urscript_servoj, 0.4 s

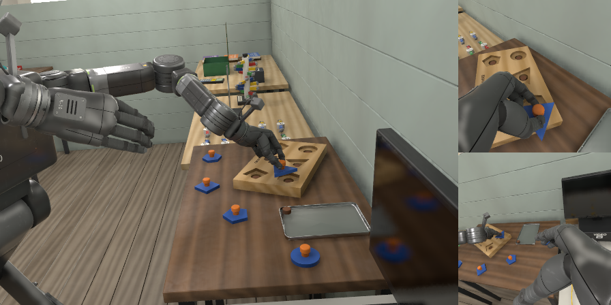R joints 74 44 -32 106 -85 77 -123, 460 -101 1174, -24 74 -63, 96 29 -2, 96, tips 15 -12 123, 21 106 124, 4 106 125, -13 107 122, -28 104 102. L joints 94 50 -104 93 41 -84 151, 611 374 918, 56 -3 -83, -5 -100 1, 7, tips 15 -32 124, 16 -63 125, 6 -45 63, -10 -43 56, -22 -42 51. Torso joints 265. Camera 878 -621 1377, -36 85 -38, 93 35 -8
servoj([1.2830, 0.7686, -0.5641, 1.8556, -1.4895, 1.3418, -2.1393]) # right
rq_move(0) # right
set_thumb([0.015, -0.012, 0.123]) # right
set_index([0.021, 0.106, 0.124]) # right
set_middle([0.004, 0.106, 0.125]) # right
set_ring([-0.013, 0.107, 0.122]) # right
set_little([-0.028, 0.104, 0.102]) # right
servoj([1.6472, 0.8767, -1.8115, 1.6266, 0.7141, -1.4579, 2.6336]) # left
rq_move(238) # left
set_thumb([0.015, -0.032, 0.124]) # left
set_index([0.016, -0.063, 0.125]) # left
set_middle([0.006, -0.045, 0.063]) # left
set_ring([-0.010, -0.043, 0.056]) # left
set_little([-0.022, -0.042, 0.051]) # left
set_torso([0.265])

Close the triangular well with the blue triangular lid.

servoj([1.2867, 0.7677, -0.5636, 1.8545, -1.4884, 1.3440, -2.1378]) # right
servoj([1.6237, 0.8945, -1.7923, 1.3896, 0.7488, -1.4630, 2.6286]) # left
rq_move(255) # left
set_thumb([0.017, -0.049, 0.119]) # left
set_index([0.018, -0.046, 0.119]) # left
set_middle([0.006, -0.045, 0.062]) # left
